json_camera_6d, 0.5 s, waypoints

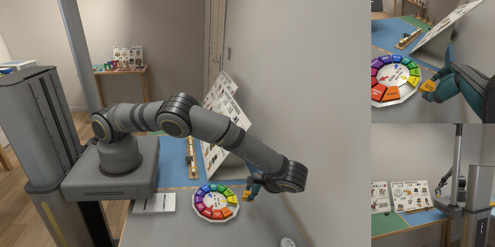R 210 236 666, -30 83 46, 19 -42 89, 16, tips 13 18 104, 13 57 105, 5 38 53. Base. Camera 1386, -2 -88 -47
{"arm": {"position": [0.210, 0.236, 0.666], "rotation": [-0.933, -0.358, 0.032, 0.192, -0.422, 0.886], "gripper": 0.016, "thumb": [0.013, 0.018, 0.104], "index": [0.013, 0.057, 0.105], "middle": [0.005, 0.038, 0.053]}, "base": [0.000, 0.000, 0.000]}

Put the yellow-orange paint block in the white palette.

{"arm": {"position": [0.167, 0.245, 0.674], "rotation": [-0.817, -0.050, -0.574, -0.519, -0.371, 0.770], "gripper": 0.001, "thumb": [0.014, 0.032, 0.101], "index": [0.015, 0.044, 0.102], "middle": [0.005, 0.038, 0.053]}, "base": [0.000, 0.000, 0.000]}
